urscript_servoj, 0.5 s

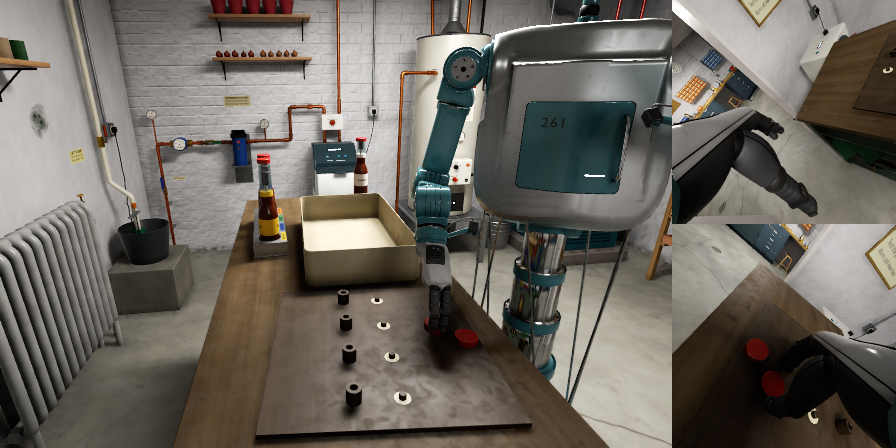R joints -2 13 -7 109 13 -66 -1, 415 -224 38, 0 0 -100, 98 19 0, 49, tips 15 16 124, 24 80 125, 6 80 125. L joints 64 38 -68 125 38 -97 73, 436 129 260, 0 0 -100, -100 0 0, 96, tips 15 12 123, 21 -106 124, 4 -106 125. Torso joints 473. Base. Camera 1066 -166 453, -87 -35 -34, -37 93 -1
servoj([-0.0306, 0.2212, -0.1148, 1.8945, 0.2270, -1.1536, -0.0087]) # right
rq_move(125) # right
set_thumb([0.015, 0.016, 0.124]) # right
set_index([0.024, 0.080, 0.125]) # right
set_middle([0.006, 0.080, 0.125]) # right
servoj([1.1244, 0.6675, -1.1787, 2.1889, 0.6650, -1.6965, 1.2787]) # left
rq_move(0) # left
set_thumb([0.015, 0.012, 0.123]) # left
set_index([0.021, -0.106, 0.124]) # left
set_middle([0.004, -0.106, 0.125]) # left
set_torso([0.473])
set_base([0.000, 0.000, 0.0000])

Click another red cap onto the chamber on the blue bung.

servoj([-0.0377, 0.2191, -0.1177, 1.8485, 0.2270, -1.1006, -0.0173]) # right
rq_move(136) # right
set_thumb([0.015, 0.019, 0.124]) # right
set_index([0.024, 0.076, 0.125]) # right
set_middle([0.006, 0.077, 0.125]) # right
set_base([0.000, 0.000, 0.0001])
